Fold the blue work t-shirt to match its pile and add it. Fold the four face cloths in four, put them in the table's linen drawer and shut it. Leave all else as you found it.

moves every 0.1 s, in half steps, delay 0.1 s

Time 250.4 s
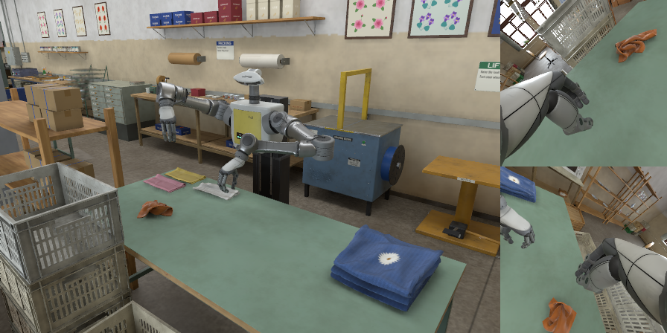C520 R406607644500600501516500401000t518546633i526557636m507554635r489555632e380572753 L470663628500600500583500556030t515472634i524426635m507426635r489426631e581619641

hold
hold
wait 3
R498500504
hold
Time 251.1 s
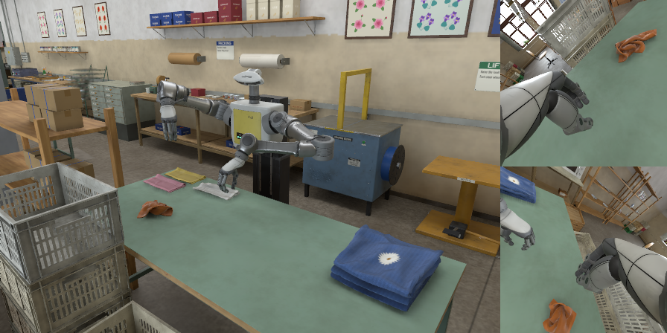C520 R407606644500600500516500401000t518546633i526557636m507554635r489555632e380572753 L470663628500600500583500556030t515472634i524426635m507426635r489426631e581619641

hold
hold
R497502508t500499500i500501500m500502500r500502500
R491508511t498490501i501509501m500510501r500508500
R482520516t497479501i502516502m500517502r500519500
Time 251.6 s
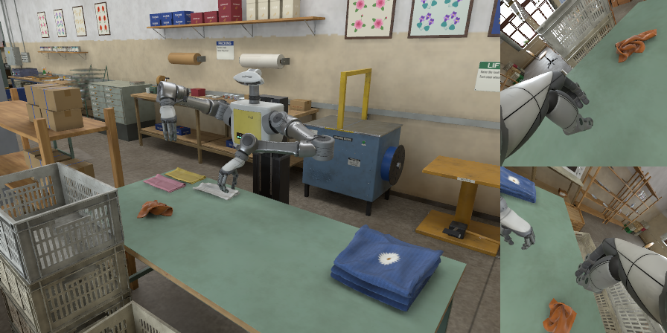C520 R407607644500600500516500401000t518545633i526558636m507555635r489557632e380572753 L470663628500600500583500556030t515472634i524426635m507426635r489426631e581619641

R473530521t496478500i501520500m500519500
R461544529500502500500t498486500i499514499r500509499
R454554532i498507499m500507499r500507500
R448562538500502500500
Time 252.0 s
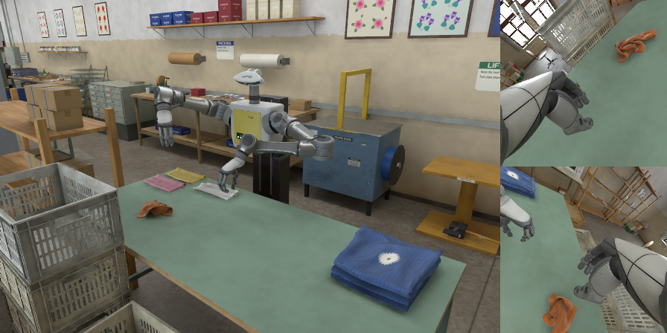C520 R400614648500600500515500401037t514523634i526578636m507575635r489574631e376576757 L470663628500600500583500556030t515472634i524426635m507426635r489426631e581619641

R443568539500502500500e468538539
R445572540500502500500t500501500i500499499r500501500e470536539
R445574540500504500500
R446574539
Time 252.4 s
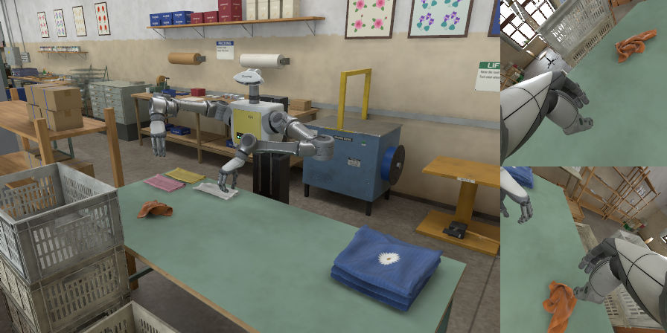C520 R389628655500600500514500401039t514523634i525578635m507577635r489578632e369583766 L470663628500600500583500556030t515472634i524426635m507426635r489426631e581619641

R445574537500504500500
R446574536498504501500
R448576538498504501500
R449578536499504498500e485538532
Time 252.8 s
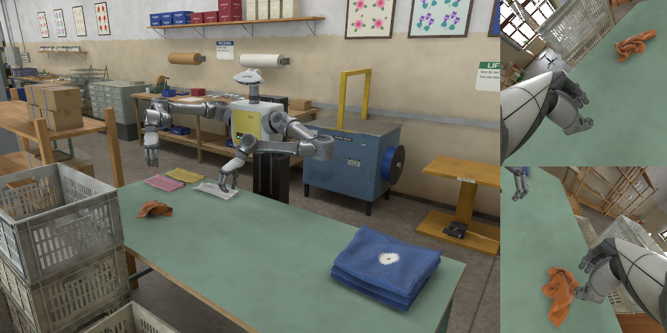C520 R378644662500600500511500401038t514523634i525578635m507577635r489578632e364592775 L470663628500600500583500556030t515472634i524426635m507426635r489426631e581619641

R449578536499506498500
R451578535498508501500
R452578534498508501500
R455574531497506500500
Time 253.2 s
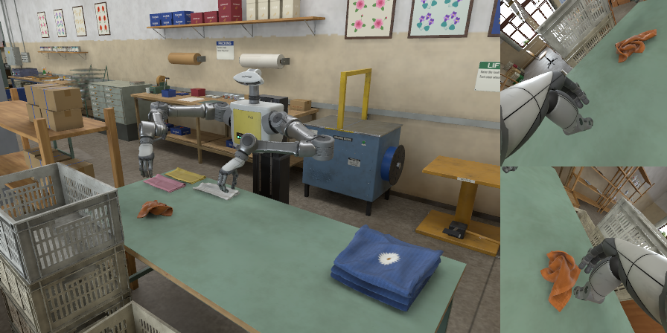C520 R368660669500600499507499400038t514523634i525578635m507577635r489578632e361600782 L470663628500600500583500556030t515472634i524426635m507426635r489426631e581619641

R460568530497506500500
R469556525497506500500
R475544520498506501500
R482530513
